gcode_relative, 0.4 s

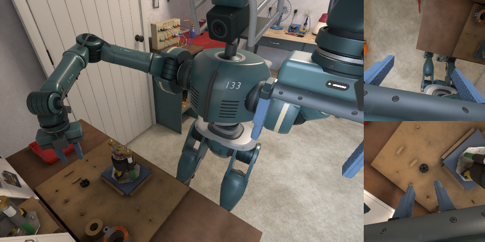R 494 -300 161, 0 0 -100, -85 53 0, 38. L 380 258 448, 0 0 -100, 0 -100 0, 110. Base. Camera 635 229 640, -65 -45 -61, -58 82 1

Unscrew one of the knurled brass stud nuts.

T1 G91 G1 X-19.2 Y8.7 Z33.7 A0.0 B-0.1 C-46.6 S37.6
